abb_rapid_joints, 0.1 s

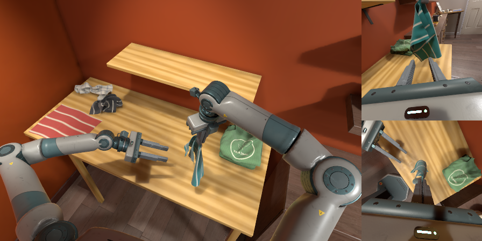R joints 122 17 -92 93 -65 87 27, 571 15 316, 13 12 -98, 76 -65 2, 3. L joints 72 72 -78 127 114 -24 -33, 548 161 163, 37 -86 -35, -92 -39 0, 45. Torso joints 589. Base. Camera 70 -114 983, 62 26 -74, 41 -91 2
T_ROB_R: MoveAbsJ [121.6,17.2,-92.2,92.5,-65.2,87.2,26.8], vmax, fine, tool0;
T_ROB_R: g_MoveTo 2.6;
T_ROB_L: MoveAbsJ [72.4,72.0,-77.6,126.9,113.8,-23.6,-33.2], vmax, fine, tool0;
T_ROB_L: g_MoveTo 45.5;
Set_torso [589.0];
Set_base [0.0,0.0,0.0];

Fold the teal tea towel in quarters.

T_ROB_R: MoveAbsJ [122.7,16.5,-93.6,91.0,-64.9,86.8,31.9], vmax, fine, tool0;
T_ROB_R: g_MoveTo 0.0;
T_ROB_L: MoveAbsJ [74.5,72.3,-83.4,130.6,96.9,-13.5,-16.5], vmax, fine, tool0;
